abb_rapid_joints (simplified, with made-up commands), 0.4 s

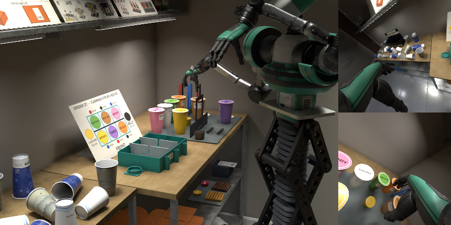R joints -23 22 69 112 12 -75 13, 133 -731 246, -9 -24 -97, 36 -91 20, 76, tips 15 1 124, 24 92 126, 6 92 125, -9 40 66, -21 39 60. L joints 113 60 -77 120 -96 94 -121, 412 179 530, 0 0 -100, -100 0 0, 96, tips 15 12 123, 21 -106 124, 4 -106 125, -13 -107 122, -28 -104 102. Torso joints 446. Base. Camera 1138 1480 754, -35 -90 -26, -93 37 -1
T_ROB_R: MoveAbsJ [-22.5,21.8,69.4,111.9,11.5,-75.0,12.6], v10, fine, tool0;
T_ROB_R: g_MoveTo 75.7;
T_ROB_R: Set_thumb [14.7,1.2,124.5];
T_ROB_R: Set_index [24.1,91.8,125.6];
T_ROB_R: Set_middle [6.0,92.0,125.1];
T_ROB_R: Set_ring [-9.5,40.3,65.5];
T_ROB_R: Set_little [-21.1,38.8,59.6];
T_ROB_L: MoveAbsJ [112.7,60.1,-77.1,120.3,-95.9,93.9,-120.8], v10, fine, tool0;
T_ROB_L: g_MoveTo 96.0;
T_ROB_L: Set_thumb [15.1,12.0,123.1];
T_ROB_L: Set_index [21.1,-105.7,124.2];
T_ROB_L: Set_middle [4.0,-106.2,125.3];
T_ROB_L: Set_ring [-12.5,-106.9,121.5];
T_ROB_L: Set_little [-28.1,-104.4,102.2];
Set_torso [446.1];
Set_base [0.0,0.0,0.0];

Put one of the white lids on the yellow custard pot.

T_ROB_R: MoveAbsJ [-25.4,24.7,85.5,98.8,19.5,-76.6,8.6], v400, fine, tool0;
T_ROB_R: g_MoveTo 76.1;
T_ROB_R: Set_thumb [14.9,0.8,124.4];
T_ROB_R: Set_index [24.1,92.0,125.6];
T_ROB_R: Set_middle [6.0,92.2,125.1];
T_ROB_R: Set_ring [-9.5,40.3,65.4];
T_ROB_R: Set_little [-20.9,38.8,59.7];
T_ROB_L: MoveAbsJ [112.7,60.1,-77.1,120.2,-95.9,93.9,-120.8], v10, fine, tool0;
Set_base [0.0,0.1,0.0];
